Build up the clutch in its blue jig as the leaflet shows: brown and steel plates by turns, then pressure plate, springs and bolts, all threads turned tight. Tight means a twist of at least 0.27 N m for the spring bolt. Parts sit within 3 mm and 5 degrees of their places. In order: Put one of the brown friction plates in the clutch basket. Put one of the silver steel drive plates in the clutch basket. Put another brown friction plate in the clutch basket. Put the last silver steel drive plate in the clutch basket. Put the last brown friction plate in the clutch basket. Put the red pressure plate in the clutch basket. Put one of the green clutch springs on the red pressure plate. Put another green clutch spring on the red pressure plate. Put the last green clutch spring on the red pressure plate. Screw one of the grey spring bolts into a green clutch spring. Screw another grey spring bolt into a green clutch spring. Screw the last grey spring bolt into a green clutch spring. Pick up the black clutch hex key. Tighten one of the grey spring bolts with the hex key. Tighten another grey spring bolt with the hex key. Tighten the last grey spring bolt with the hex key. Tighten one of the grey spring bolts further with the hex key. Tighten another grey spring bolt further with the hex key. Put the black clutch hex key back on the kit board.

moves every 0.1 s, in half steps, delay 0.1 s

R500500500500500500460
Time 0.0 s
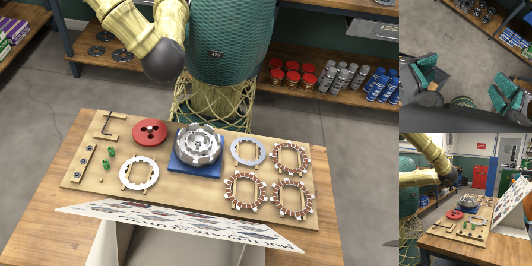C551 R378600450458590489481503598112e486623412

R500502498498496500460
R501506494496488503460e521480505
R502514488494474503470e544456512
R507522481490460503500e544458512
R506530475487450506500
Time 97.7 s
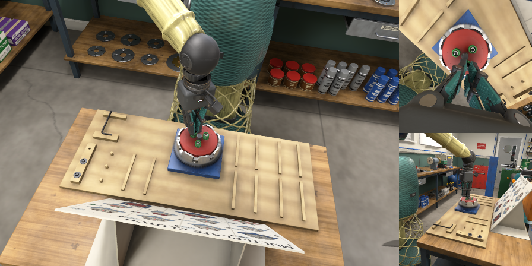C551 R508654387500600500409500459008e435550469

hold
hold
R500500500
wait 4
R506500501500550500500
R510500503498600502500
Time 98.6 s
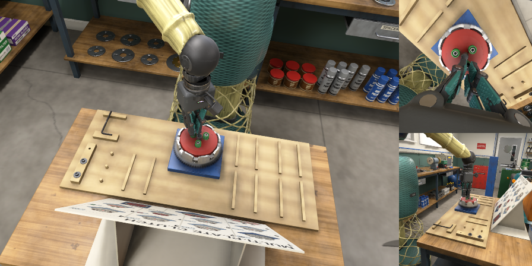C551 R508655387500600500409500459008e435550469

R512500502498618502500
R510498501498620502500
R510498497500620500500
R510498497500622502500e615458526
R507498495498620502500e623464526
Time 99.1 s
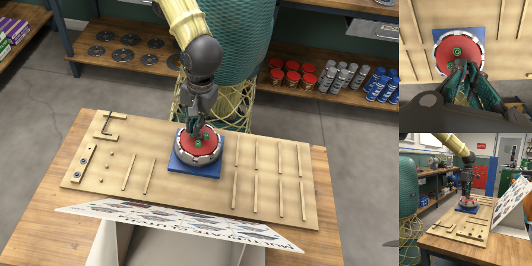C551 R510655386501600500417501556008e456538475

R505498493498620502500e621472527
R503498493498620502500
R501498494500620502500
R499498494500620502500
R497498494499618504500e624502516
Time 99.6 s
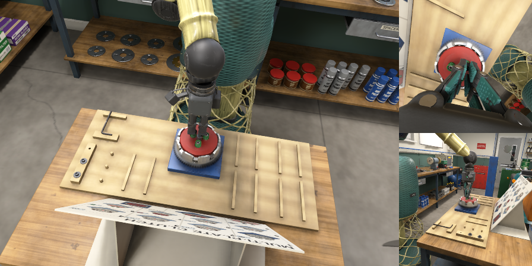C551 R511655384501600500515500599008e486532481

R495498497499608504500
R495498497501598504500e568508506
R494498499500594502500e526504500
R494498499500592500500e506500499
R494498501500592500500e500500500
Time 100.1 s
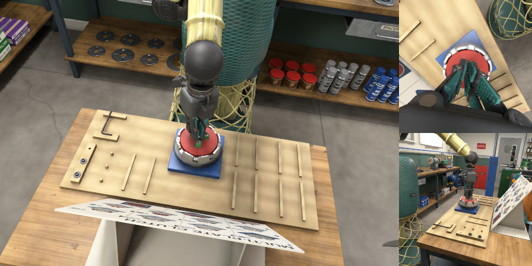C551 R510655382500600500591500542008e507533483

R494498503500592502500e500500500
R494498503500590502500e500500502
R495498505500590500500e500500502
R495498505500592500500e503500504
R495498507500592500500e503498504
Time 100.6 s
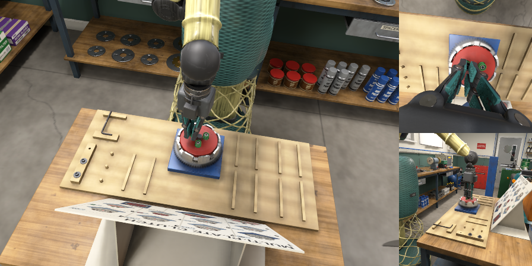C551 R508655382500600499591500459008e507533484

R497498507500592500500e490496503
R497498508500592500500e488496504
R497498508500592500500e497498505
R499498508500592502500e503498506
R501498510500592502500e505498505
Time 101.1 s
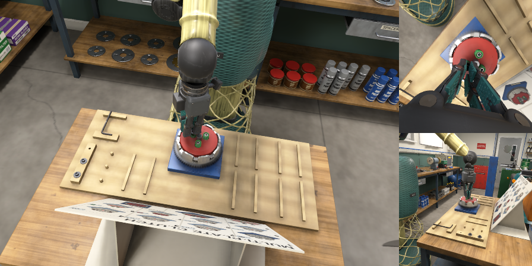C551 R507655384500600499528499404008e506532485

R501498510500590500500e505498505
R503498510500590500500e503498506
R503498508500590500500e501498504
R503498506500562500500e496498503
hold
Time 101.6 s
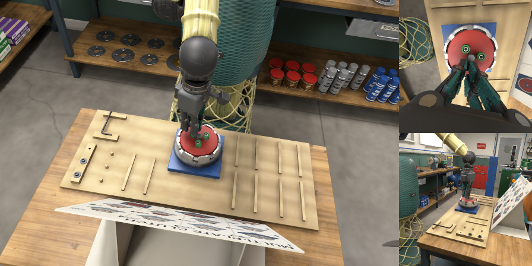C551 R507655386499600500446499416008e508532486

R500498502500504498500
hold
R500500500500500500500
hold
hold
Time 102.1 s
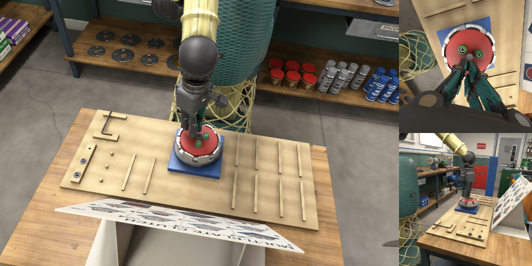C551 R507655386500600499437500422008e507532486

hold
R500500500500500500510
R500500500500500500509
hold
hold
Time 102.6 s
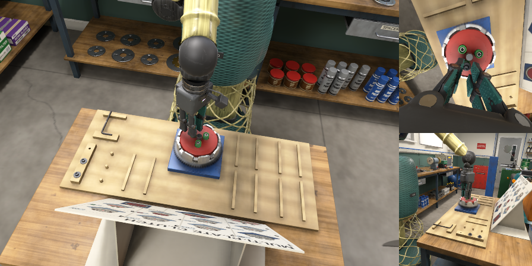C551 R507655386500600499437500422017e507532486

hold
R500498500500468500500
R497496496502422500500
R495496493502394500500e390496482
R497498490502384500500e381502477
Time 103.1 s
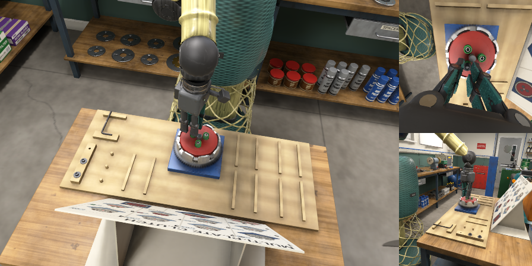C551 R507655386500600500461500408017e500531485

R501498492500382500500e385510474
R505498491500384498500
R505500493502384498500
R505502493502384500500e398530468
R509502493500384500500
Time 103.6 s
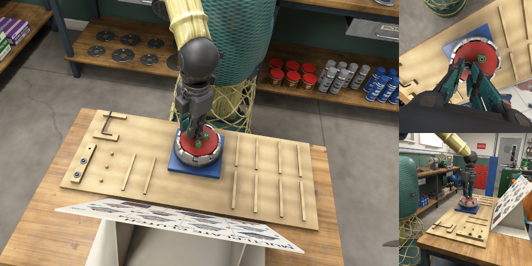C551 R507655383500600500571500430017e470534478

R510500497502384500500
R510500499502384500500e410546467
R510500501502384500500e412550468
R508502503502384498500e421552469
R509500505502384498500e427552470
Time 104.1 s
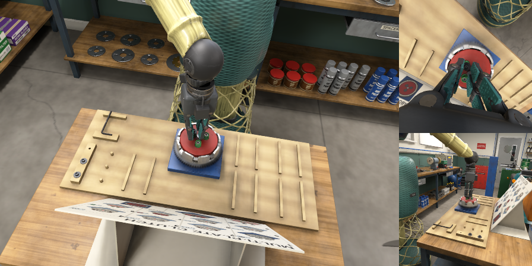C551 R509655382499600500598501520017e446545469

R509500507500384500500e433552471
R507500507500382500500e439554473
R505502507502382500500e444556474
R503500508502384500500e446556476
R501500508502386500500e450554479
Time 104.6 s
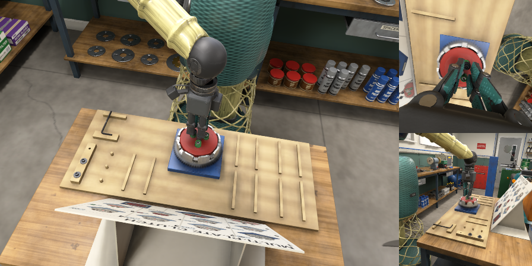C551 R511655384500600500517500599017e428559462

R499500508502388498500e455552480
R499502508502388498500e457552482
R497502507500388500500e461552481
R495502507500390500500
R493500505502390500500e467550485
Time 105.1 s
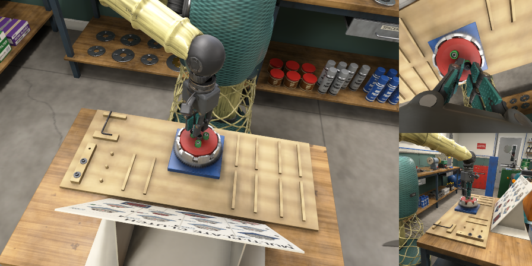C551 R510655386500600499423500563017e416574457

R494500503502406500500e474544486
R496502501500448500500
hold
hold
hold
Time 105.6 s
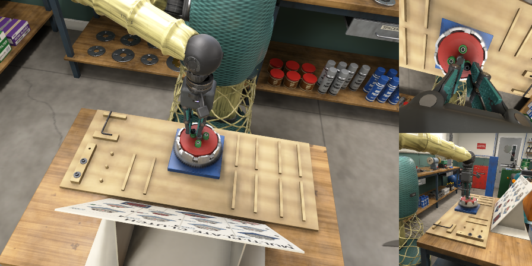C551 R509655387500600499401500515017e411582454

R502500500500500500483
hold
hold
hold
R504498499500518500500
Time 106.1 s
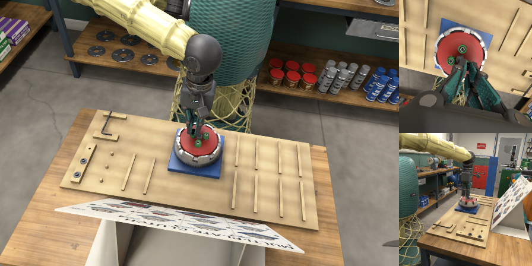C551 R509655387500600499401500515008e411582454

R508498499500560500500e517476506
R510498497500596500500e526462510
R509500495500610500500e532452513
R509500495498612500500e537448517
R507500493498612500500e539448519
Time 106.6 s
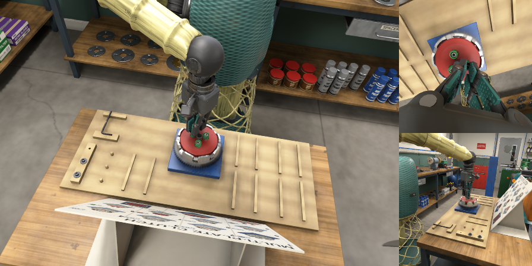C551 R510655386500600500434500575008e416575456

R505500493498612500500e541448518
R503500492498614500500
R501500492500616502500e552446521
R499500492500616502500e554446522
R497498492498616502500e558444526
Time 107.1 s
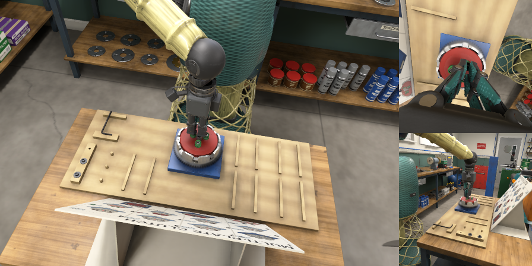C551 R511655384500600501534499594008e427561461

R495498495498618502500e563444529
R493498497498618502500
R494498499498618502500e575446531
R492498501500616502500
R492498503500616502500
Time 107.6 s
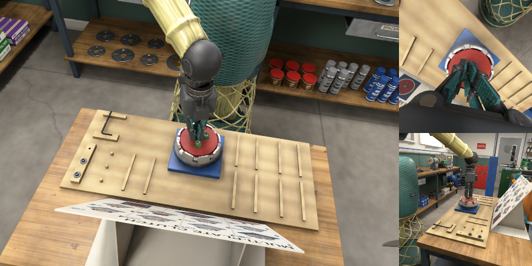C551 R509655382501600500599499513008e444546469

R493498505501616504500e591454531
R493498507501616504500e595458530
R495498509500618502500e600462532
R496498511500618502500e606468531
R497498510500616502500e610476530
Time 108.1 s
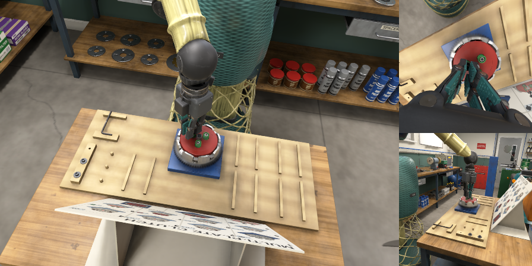C551 R507655383501600500557499418008e467535477

R500498512501616504500e613482528
R502498512501616504500
R504498512500616502500
R505498509500608502500
R503496508500568502500
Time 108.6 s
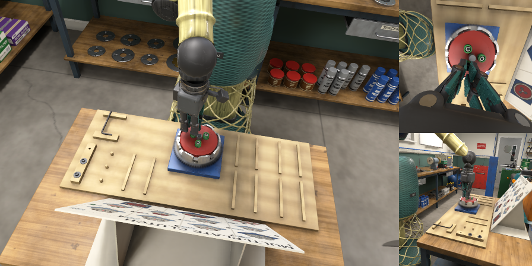C551 R507655385501600500455500411008e496531484

R503496504500524502500
hold
hold
R500498502500498500510
R500498502500498500509
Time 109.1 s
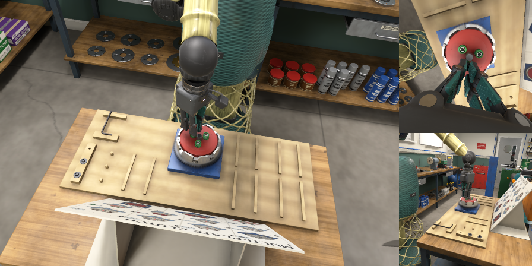C551 R507655386500600500437500422008e507532486

hold
hold
R500500498502474500500e467496493
R499498494502428500500
R495498493500394498500e390498482
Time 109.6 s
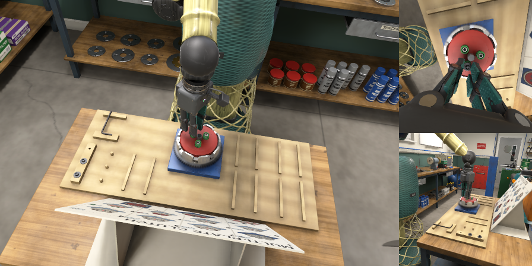C551 R507655386500600500450500414017e504531486

R497500492500384498500e381504477
R501500492502384500500e385512474
R504500489502384500500e390518470
R505502491500384500500e395526471
R505500493500384498500
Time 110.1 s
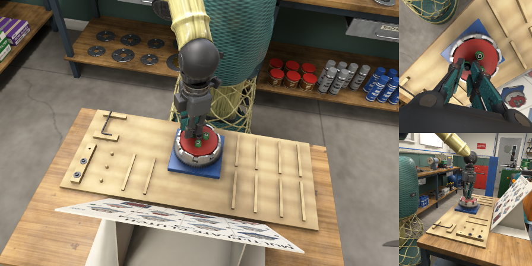C551 R507655384500600500543500410017e475533479

R507500495502384498500
R510500497502384500500e408540467
R510502499502382500500e412544466
R510500501502382500500e418548468
R510500503502384498500e425552469
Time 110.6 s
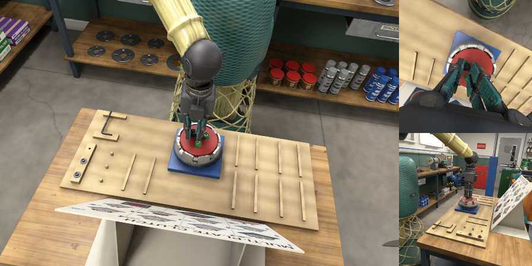C551 R509655382500600500600500507017e449543471

R510502503502384498500e429552470
R507502505500384500500e433554471
R507500507500384500500
R505500509502384500500
R503500510502384500500e446556476
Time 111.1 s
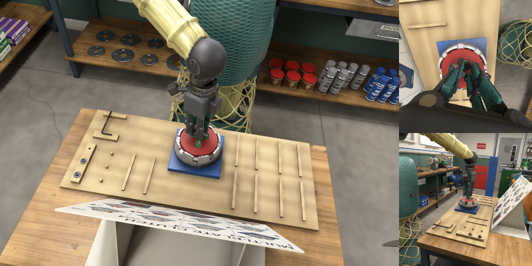C551 R511655384500600500550500587017e431557463

R501500508502384498500e446560476
R499502508502388498500e452556479
R499502508502390500500e461552481
R497500508500388500500e463550483
R495500507502388500500e465550483
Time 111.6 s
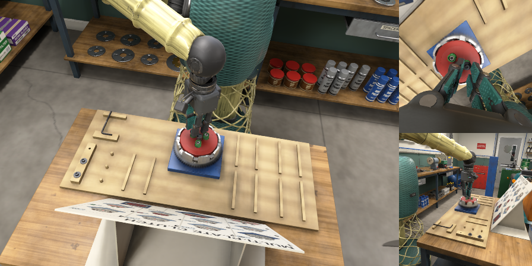C551 R511655386500600500440500580017e418571457

R492502503502388500500
R494502501502402500500e474544486
R498500502500444500500
hold
hold
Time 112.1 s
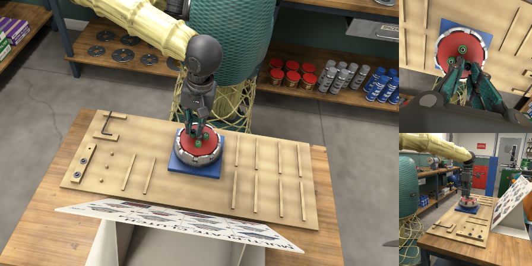C551 R509655387500600500401500515017e411582454

hold
R500500500500500500483
R500500500
hold
hold
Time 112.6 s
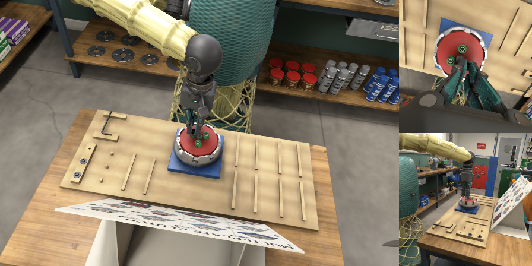C551 R509655387500600500401500515008e411582454

R504500499500514500500
R508500497500556498500
R509500495500594498500e524464511
R509500495500608500500e530458512
R509500493498612500500e535452515
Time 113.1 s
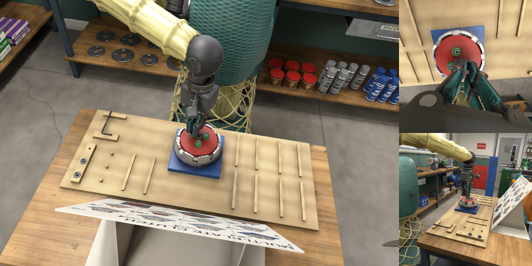C551 R510655387500600500419500559008e414578455

R507500491498612502500e539448517
R505500491498612502500e541448518
R503500492498614502500e543446520
R501500492498616500500e548446523
R499500492498616500500e552444525
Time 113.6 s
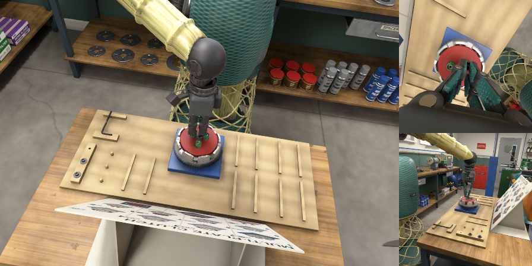C551 R511655384500600500510499599008e424565459

R497500492498618502500e556444526
R495500495498618502500e562444525
R493500497500616502500
R492500499500616502500
R492500501500618502500e577448531
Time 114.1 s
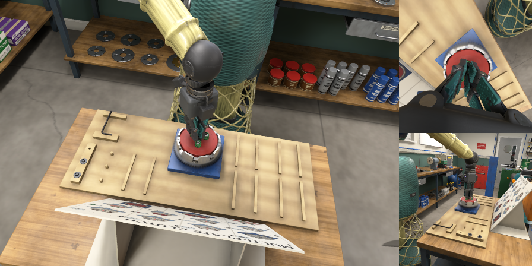C551 R510655382501600500593499537008e438550466

R492500503501618504500e581450531
R493500505501616504500e589454531
R493500507501616504500e596456532
R495500509500616502500e600460532
R496500511500616502500e604466531
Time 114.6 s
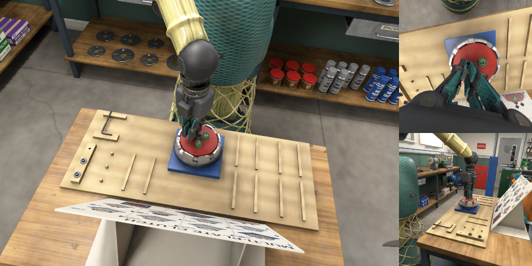C551 R507655383501600500575499434008e460538475

R497500510501616504500e610472530
R500498512501616504500e615480528
R502498512500616502500e619486527
R504498512500616502500e621494525
R505498509500612502500e616500521
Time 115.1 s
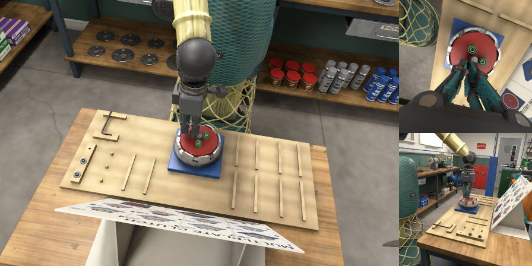C551 R506656385501600500477500403008e488531483

R505498505500574502500e579504513
R503498504500528502500
hold
hold
R502498500500498500510
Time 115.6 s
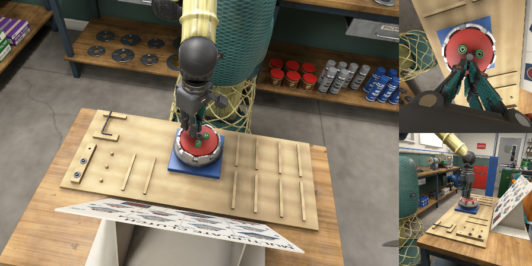C551 R507656386500600500437500422008e504532486

R502498500500498500509
hold
hold
R498500500500478500500
R497500496502432500500
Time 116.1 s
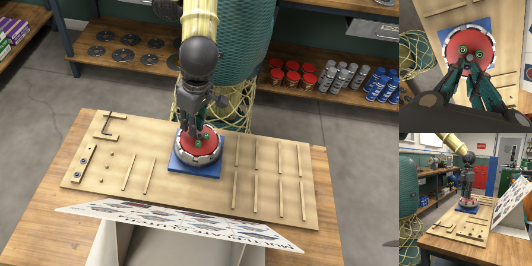C551 R507655386500600500439500421017e504532486

R497500492502398500500e394498479
R497500490502386498500
R499500492500382498500
R503500492500382500500e391518474
R507500491500384500500e394526469
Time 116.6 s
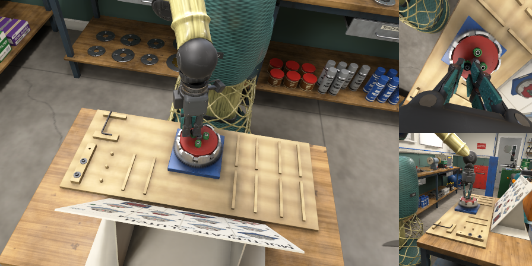C551 R507655384500600500531500405017e480532481

R507500491502384498500e398532468
R507500495502384498500e402538468
R508500497502384500500e408542467
R510502499500384500500e414546468
R510502499500384498500e420550467
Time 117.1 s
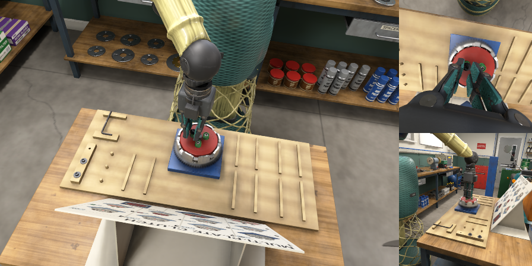C551 R508655382500600500599500483017e453541472

R510502503502384498500e425552469
R509500505502384500500e431554470
R509500505500384500500e435554471
R507500507502384500500e439554473
R505502509502384500500e446554474
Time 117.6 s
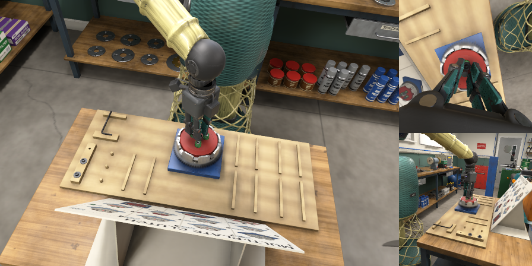C551 R511655383500600500561500579017e433555464

R503502510502382498500e448556477
R501500508502384498500e450554479
R499500508500388500500e457554480
R499500508500388500500e461552481
R497500508502388500500e463552483
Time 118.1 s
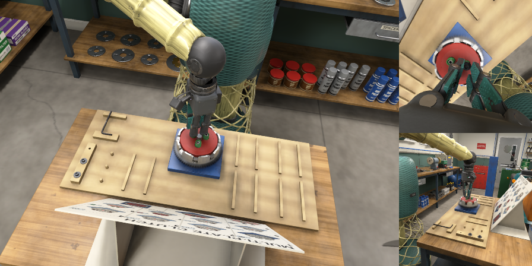C551 R511655386500600500459500591017e420569458

R495500507502388500500e467550483
R495502505502390500500
R494502503502400500500e474544486
R498502502500440498500
R498502500500480500500
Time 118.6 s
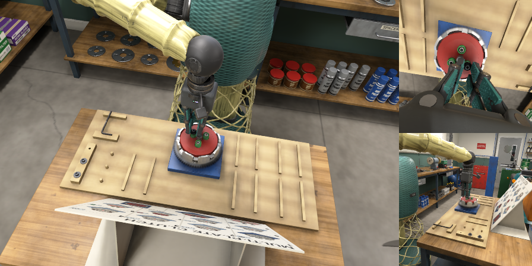C551 R509655387500600500402500518017e412582454

R500500500500498500500
R502498500500500500500
hold
R500500500500500500483
R502500500
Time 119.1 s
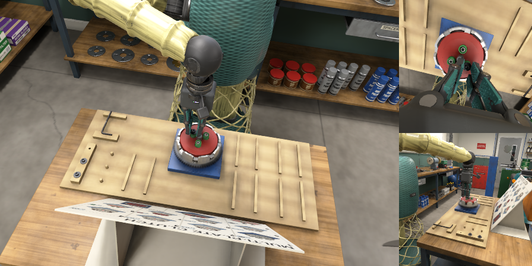C551 R509655387500600500401500515017e411583453

hold
hold
hold
hold
hold
hold
